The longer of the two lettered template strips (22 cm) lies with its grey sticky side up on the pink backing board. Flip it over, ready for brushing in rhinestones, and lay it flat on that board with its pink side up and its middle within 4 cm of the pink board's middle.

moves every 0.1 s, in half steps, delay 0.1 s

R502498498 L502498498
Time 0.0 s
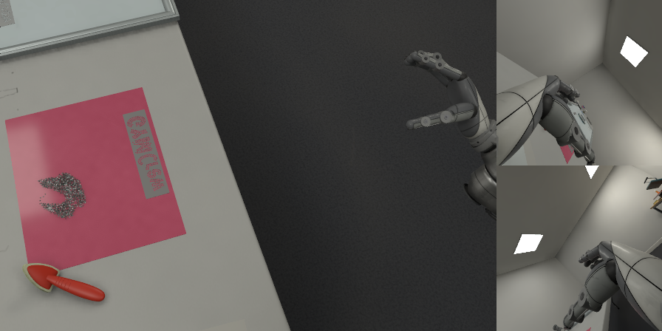C560 R581718412401483499505465594104t509490633i525612635m507613635r489613631e681774332 L472729283518484597598510483104t509510633i525388635m507387635r489387631e548791196

R484504500506496497500t501503501i500497501m500496500r500496500
R456514502515492492500t501507501i500493501m500493500r500493500
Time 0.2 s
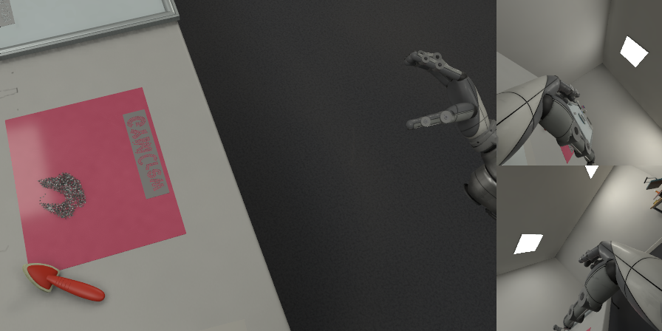C560 R580719412401484498504464593104t509490633i525612635m507612635r489612631e681774333 L472729283518484597598510483104t509510633i525388635m507387635r489387631e548791196

R430524506523488489500t502510500i500490500m500490500r500490500
R414530506526484486500t502511500i500490500m500489500r500490500
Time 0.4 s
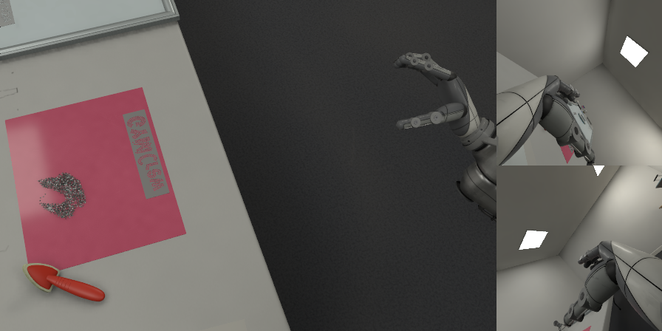C560 R573721413401488493499457590092t510497634i525604636m506606635r489606631e677776339 L472729283518484597598510483104t509510633i525388635m507387635r489387631e548791196

R406532505528484484500t502509499i500491499m500489500r500489500
R404532505530484482500t501509500i500491500m500489500r500489500
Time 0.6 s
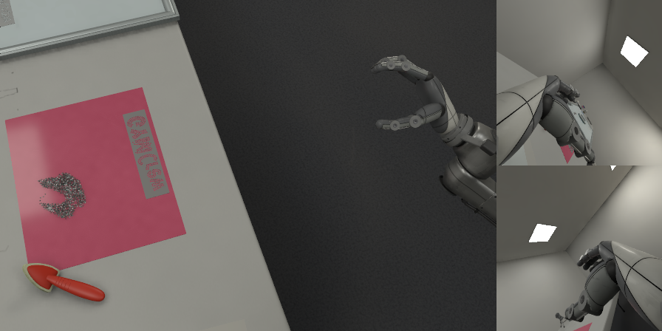C560 R563725413401494486491448585079t511503634i525599636m506599635r489599631e673777347 L472729283518484597598510483104t509510633i525388635m507387635r489387631e548791196

R402530506532482481500t502509500i500490500m500489500r500489500
R402530506530482482500t502510500i500490500m500489500r500489500
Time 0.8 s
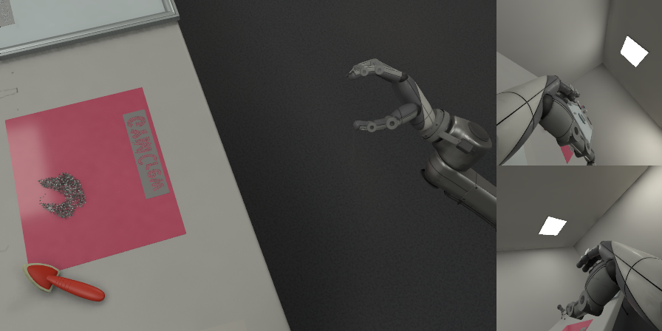C560 R552729413402502479482440578068t512509634i525593636m506592635r489592631e668776356 L472729283518484597598510483104t509510633i525388635m507387635r489387631e548791196

R402532506530484482500t502511500i500489500m500489500r500489500e448488588
R404532505532484481500t502511500i500489500m500489500r500489500e443484585
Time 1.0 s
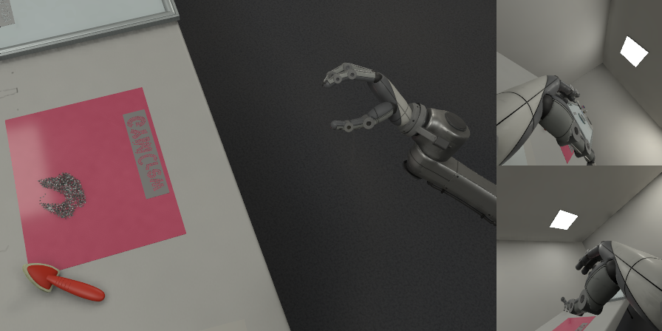C560 R542733414404511474474433570054t513515634i525586636m506585635r489585631e662776365 L472729283518484597598510483104t509510633i525388635m507387635r489387631e548791196

R404532503532482481500t502510501i500490500m500495500r500495500e441478585
R402530504530482482500i500495500m500495500r500495500e437470585
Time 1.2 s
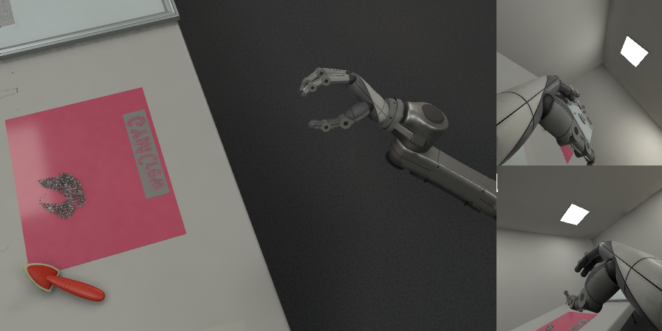C560 R531737414407520470465427559041t514522634i525579636m506579635r489580631e656774373 L472729283518484597598510483104t509510633i525388635m507387635r489387631e548791196

R402530504530484482500t500502500i500496500m500497500r500497500e433468582
R402530506532484481500m500499500e428464577
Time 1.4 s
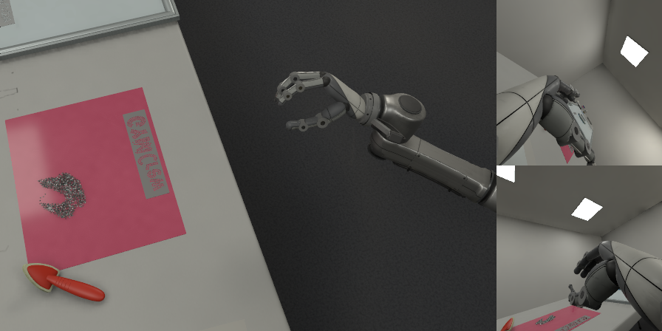C560 R521741414410528467458424549036t514525634i525577636m506577635r489578631e648771381 L472729283518484597598510483104t509510633i525388635m507387635r489387631e548791196

R400530504532484481500t500505499i500496500m500498500e421462574
R400530504530484482500t500501500i500500499m500499500e417460568
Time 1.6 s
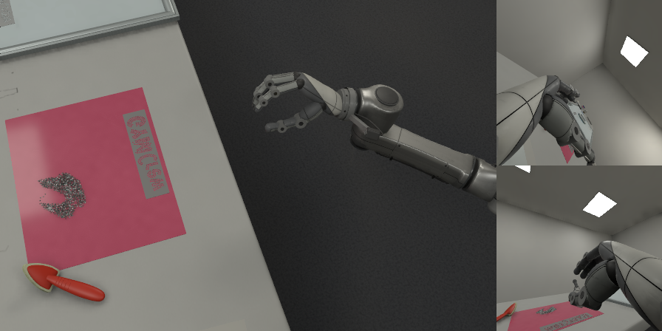C560 R511744415414538465450422538035t514525634i525575636m506577635r489577631e640768388 L472729283518484597598510483104t509510633i525388635m507387635r489387631e548791196

R402530504530484482500t500503500i500499500e412458561
R402530504530484482500t500499500i500502500e406456553
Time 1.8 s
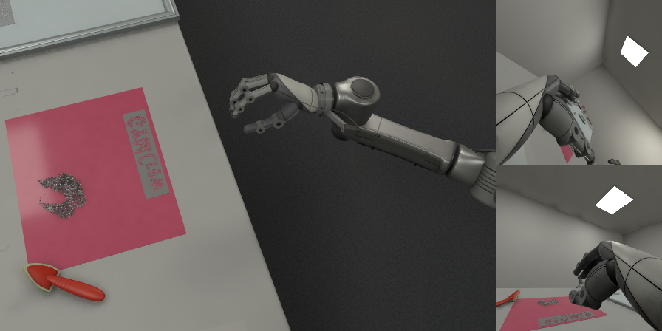C560 R500748415419546464444422526033t515526634i525575635m506576635r489577631e630764394 L472729283518484597598510483104t509510633i525388635m507387635r489387631e548791196

R404530503530486482500e403456546
R405530501528486484500t500499500i500501500
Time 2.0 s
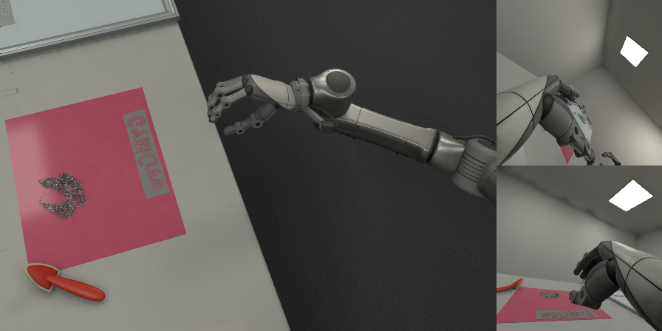C560 R490752416424555465438423515033t515526634i525575635m506576635r489577631e620760399 L472729283518484597598510483104t509510633i525388635m507387635r489387631e548791196

R405528501528486484500
R407526501526486484500
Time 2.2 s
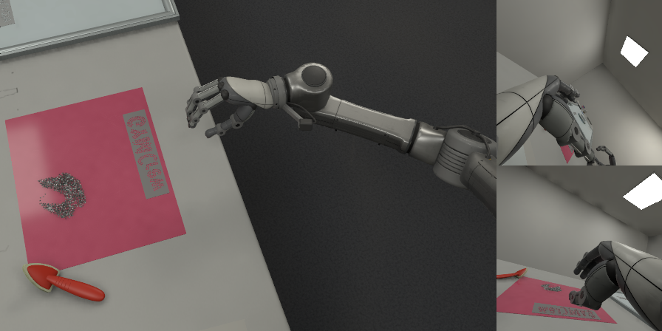C560 R480756416429562466433425504034t515526634i525576635m506576635r489577631e610756402 L472729283518484597598510483104t509510633i525388635m507387635r489387631e548791196

R409526501524488487500
R409528501522490487500
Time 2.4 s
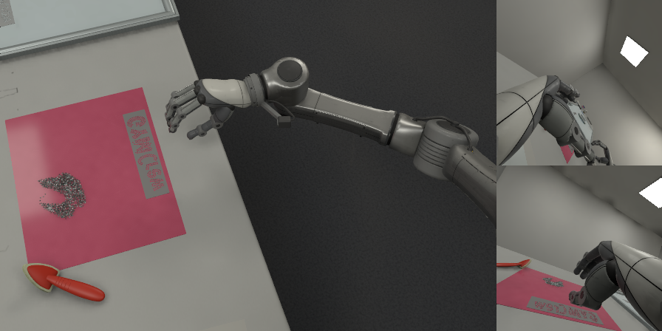C560 R471759416434568468430429494034t515526634i525576635m506576635r489577631e599751403 L472729283518484597598510483104t509510633i525388635m507387635r489387631e548791196

R411528500522490487500
R415526502521490489500
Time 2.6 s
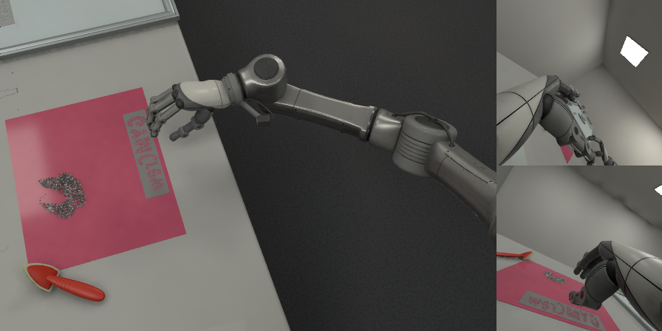C560 R462763417438573471427433486034t515526634i525576635m506576635r489577631e587747402 L472729283518484597598510483104t509510633i525388635m507387635r489387631e548791196

R427520500519492489500
R443516498515494492500
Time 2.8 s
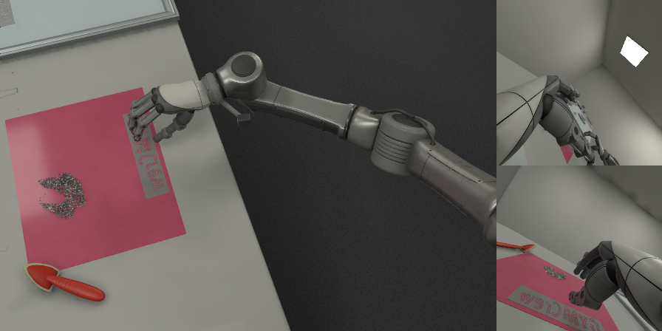C560 R454766417442577473426436479034t515526634i525576635m506576635r489577631e576743400 L472729283518484597598510483104t509510633i525388635m507387635r489387631e548791196

R465508499511498494500
R488502500506500497500
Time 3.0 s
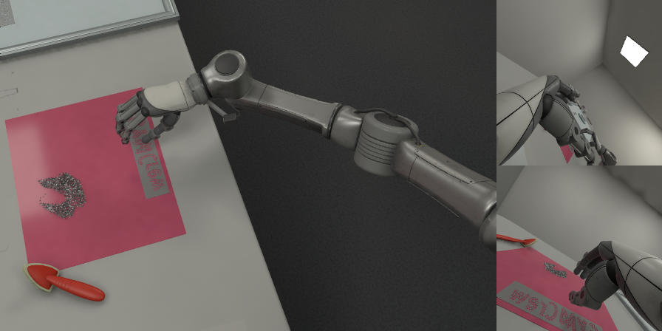C560 R449767417444579475425439475034t515526634i525576635m506576635r489577631e570740398 L472729283518484597598510483104t509510633i525388635m507387635r489387631e548791196

R500498498 L502498500
hold
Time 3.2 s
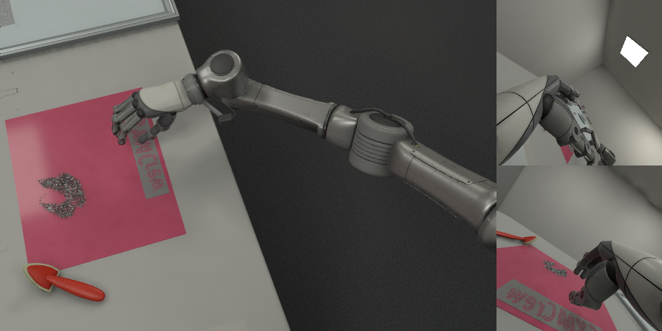C560 R449767417444579476425439475034t515526634i525576635m506576635r489577631e569740398 L472729283518484597598510483104t509510633i525388635m507387635r489387631e548791196

hold
hold
R502496498
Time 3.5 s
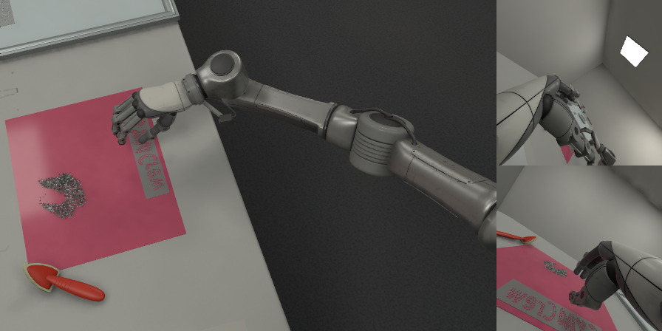C560 R449768417444579476425439475034t515526634i525576635m506576635r489577631e569740398 L472729283518484597598510483104t509510633i525388635m507387635r489387631e548791196

R504494497
hold
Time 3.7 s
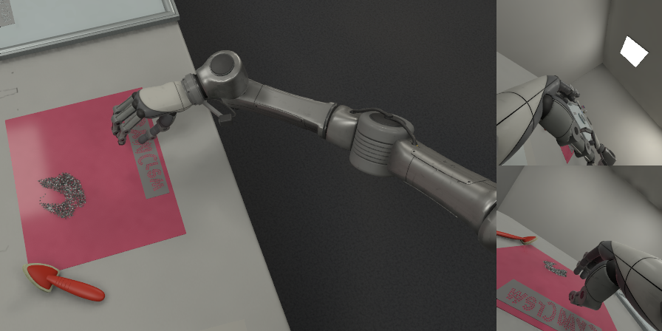C560 R449767417444579476425439475034t515526634i525576635m506576635r489577631e570740398 L472729283518484597598510483104t509510633i525388635m507387635r489387631e548791196

hold
hold
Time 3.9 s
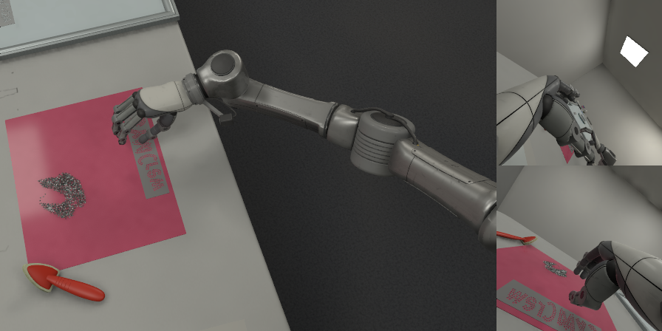C560 R449767417444579476425439475034t515526634i525576635m506576635r489577631e570740398 L472729283518484597598510483104t509510633i525388635m507387635r489387631e548791196

R499510496
R497524496
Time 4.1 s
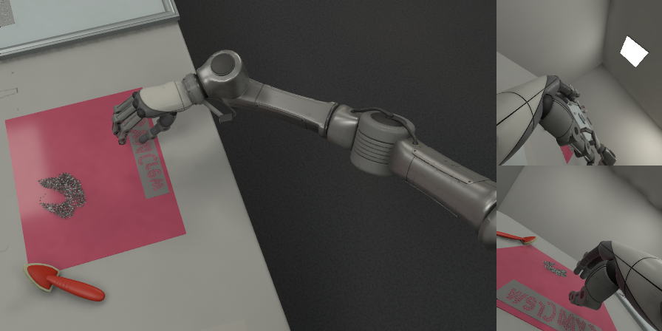C560 R449768417444579476425439475034t515526634i525576635m506576635r489577631e570740398 L472729283518484597598510483104t509510633i525388635m507387635r489387631e548791196

R497534496
R500532498
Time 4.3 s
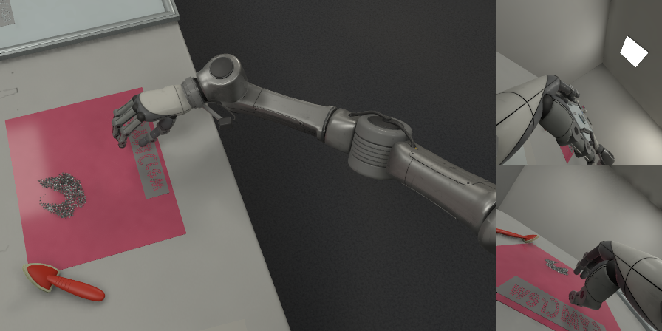C560 R449772417444579476425439475034t515526634i525576635m506576635r489577631e568742396 L472729283518484597598510483104t509510633i525388635m507387635r489387631e548791196

R502526498
R502518500
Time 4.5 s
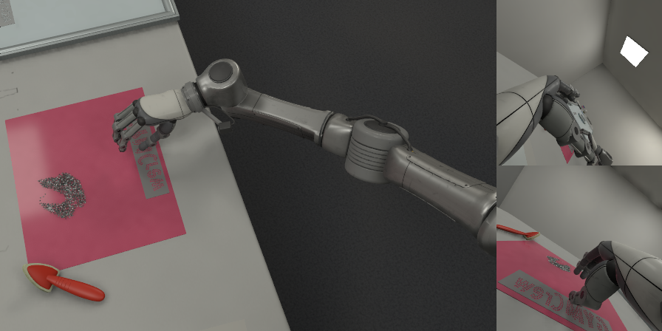C560 R449775417444579476425439475034t515526634i525576635m506576635r489577631e567743395 L472729283518484597598510483104t509510633i525388635m507387635r489387631e548791196

R502510498
R502506498
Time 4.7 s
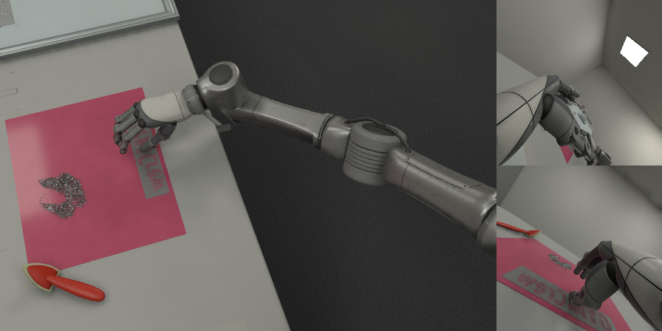C560 R449777417444579476425439475034t515526634i525576635m506576635r489577631e566743394 L472729283518484597598510483104t509510633i525388635m507387635r489387631e548791196

R502502498
hold
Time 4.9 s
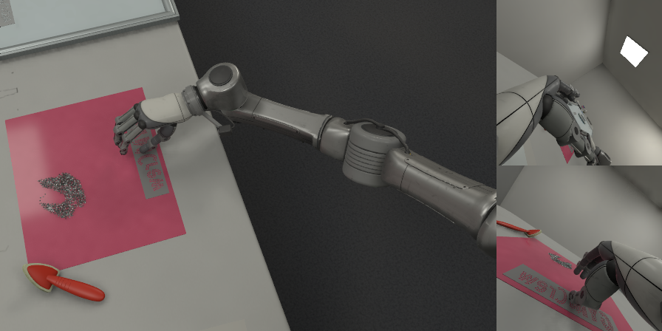C560 R449777417444579476425439475033t515527634i525576635m506576635r489577631e566743394 L472729283518484597598510483104t509510633i525388635m507387635r489387631e548791196

hold
R502488498t500498501
R504472499
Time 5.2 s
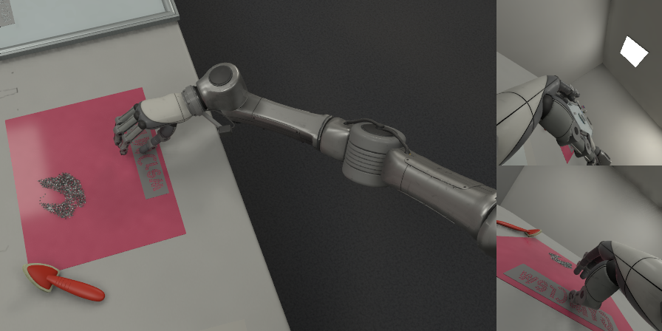C560 R449777417444579476424439475033t515526634i525576635m506576635r489577631e566743394 L472729283518484597598510483104t509510633i525388635m507387635r489387631e548791196

R506460499
R508456499
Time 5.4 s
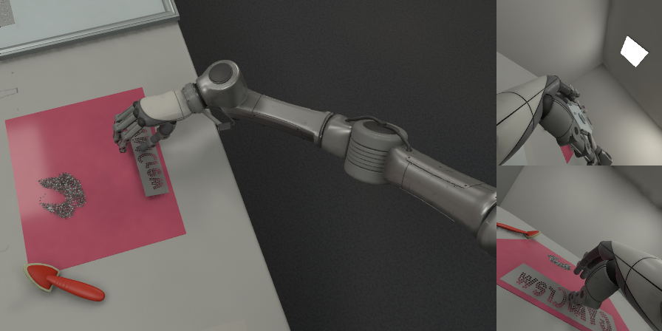C560 R449773417444579476424439475035t514525635i525576635m506576635r489577631e568742396 L472729283518484597598510483104t509510633i525388635m507387635r489387631e548791196

R506462499
R504472499
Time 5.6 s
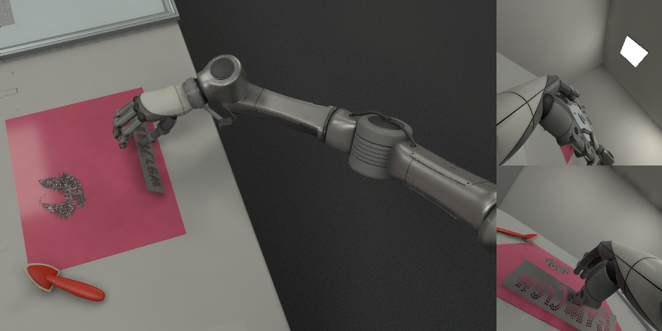C560 R449769417444580476424439475035t514525635i525576635m506576635r489577631e570741398 L472729283518484597598510483104t509510633i525388635m507387635r489387631e548791196

R504484499
R502492498
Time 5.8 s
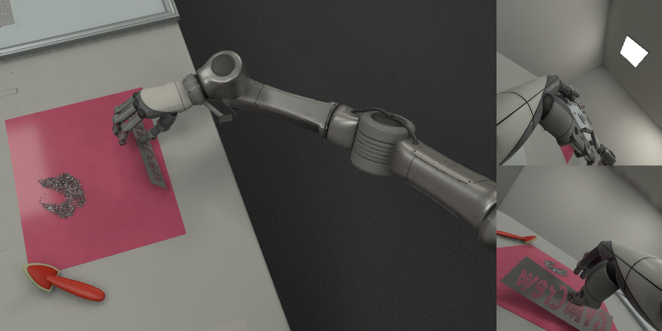C560 R449767417444580476424439475035t514525635i525576635m506576635r489577631e570740398 L472729283518484597598510483104t509510633i525388635m507387635r489387631e548791196

R502496498
hold
Rt502511500
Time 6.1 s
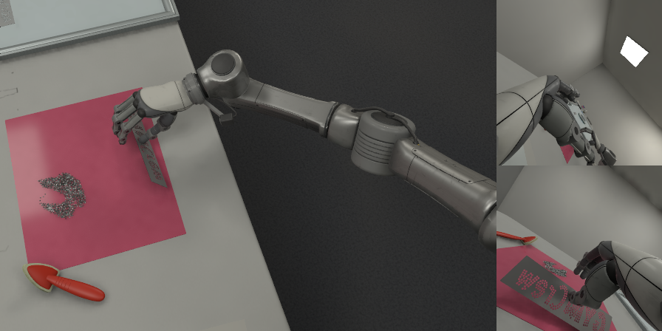C560 R449767417444579476425439475035t514525635i525576635m506576635r489577631e570740398 L472729283518484597598510483104t509510633i525388635m507387635r489387631e548791196

Rt503519498
Rt503519497
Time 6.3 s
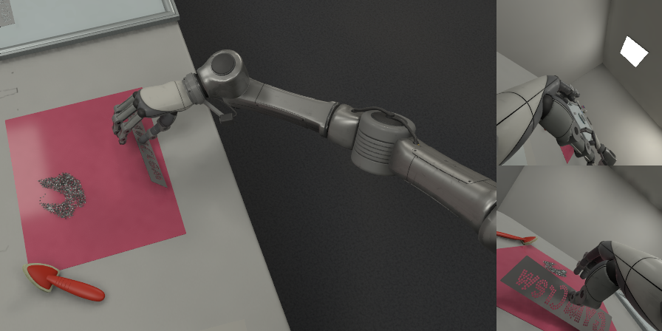C560 R449767417444579476425439475030t515530635i525576635m506576635r489577631e570740398 L472729283518484597598510483104t509510633i525388635m507387635r489387631e548791196

Rt504520495
Rt503514496
